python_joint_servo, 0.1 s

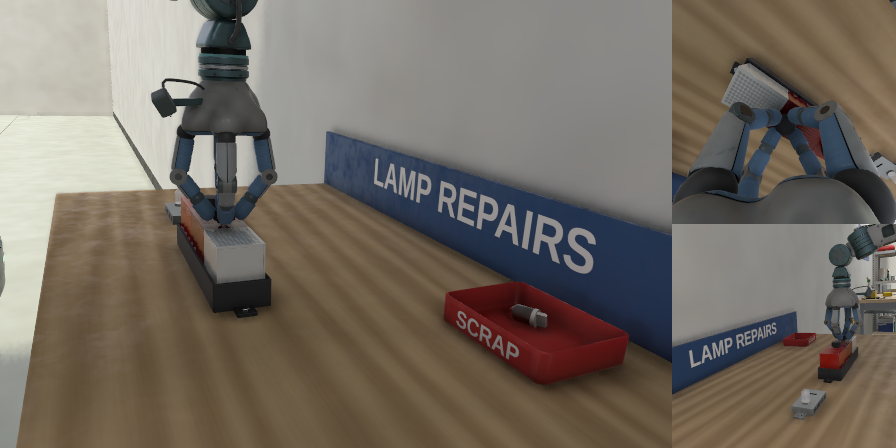R joints 62 -68 4 111 0 65 -77, 466 -112 952, 0 0 -100, 13 99 0, 20, tips 0 -18 157, 20 0 157, 0 22 157, -19 0 156. Torso joints 528. Base. Camera 340 -815 1130, 36 90 -27, 93 -36 5
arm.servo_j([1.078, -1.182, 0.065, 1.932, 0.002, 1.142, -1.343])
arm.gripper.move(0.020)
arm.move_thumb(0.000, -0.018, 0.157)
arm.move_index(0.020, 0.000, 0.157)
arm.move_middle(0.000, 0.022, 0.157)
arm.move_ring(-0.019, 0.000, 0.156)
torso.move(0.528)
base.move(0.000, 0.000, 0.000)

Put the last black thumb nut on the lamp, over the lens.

arm.servo_j([1.036, -1.130, 0.042, 1.967, 0.005, 1.132, -0.841])
arm.gripper.move(0.006)
arm.move_thumb(0.000, 0.001, 0.147)
arm.move_index(-0.008, 0.000, 0.140)
arm.move_middle(-0.001, -0.008, 0.139)
arm.move_ring(0.007, 0.001, 0.141)
